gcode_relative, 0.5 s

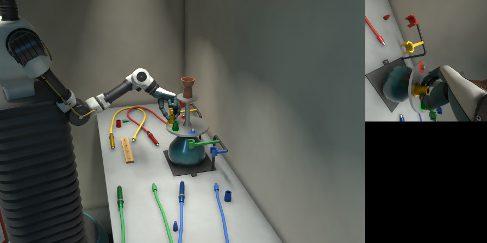R 545 -310 222, -1 -54 -84, 100 -2 0, 17, tips 15 29 124, 24 61 125, 6 61 125, -10 41 58, -21 40 52. Base. Camera -152 -1603 922, 45 77 -44, 87 -50 1

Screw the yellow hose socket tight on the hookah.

G91 G1 X-0.5 Y-0.2 Z0.2 A0.0 B-0.1 C-1.9 S2.3
M100 (thumb) -1.7 -9.0 2.9
M100 (index) 0.4 4.1 1.8
M100 (middle) 0.5 5.2 2.3
M100 (ring) -0.9 1.0 -1.0
M100 (little) -0.5 1.1 -1.2
